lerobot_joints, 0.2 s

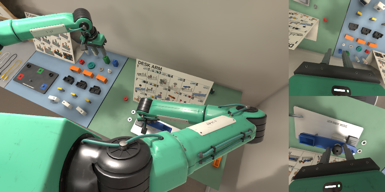R joints 45 54 -96 122 -138 71 -109, 331 -232 107, 0 -1 -100, -12 99 0, 44. L joints 85 21 -97 86 -95 81 -125, 622 47 321, 0 0 -100, 19 98 0, 37. Torso joints 871. Base. Camera 89 -326 968, 41 15 -90, 11 -99 -11
{"right_j1.pos": 44.7, "right_j2.pos": 54.5, "right_j3.pos": -96.4, "right_j4.pos": 122.4, "right_j5.pos": -137.8, "right_j6.pos": 71.1, "right_j7.pos": -108.6, "right_grip.pos": 40, "left_j1.pos": 84.5, "left_j2.pos": 20.7, "left_j3.pos": -97.0, "left_j4.pos": 85.7, "left_j5.pos": -94.6, "left_j6.pos": 80.8, "left_j7.pos": -125.2, "left_grip.pos": 33, "t1.pos": 871.2, "forward.pos": 0.0, "left.pos": 0.0, "turn_left.pos": 0.0}

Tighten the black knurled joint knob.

{"right_j1.pos": 44.8, "right_j2.pos": 54.5, "right_j3.pos": -96.5, "right_j4.pos": 122.6, "right_j5.pos": -138.1, "right_j6.pos": 71.0, "right_j7.pos": -109.1, "right_grip.pos": 40, "left_j1.pos": 84.5, "left_j2.pos": 20.7, "left_j3.pos": -97.0, "left_j4.pos": 85.8, "left_j5.pos": -94.6, "left_j6.pos": 80.8, "left_j7.pos": -125.1, "left_grip.pos": 33, "t1.pos": 871.2, "forward.pos": 0.0, "left.pos": 0.1, "turn_left.pos": 0.0}
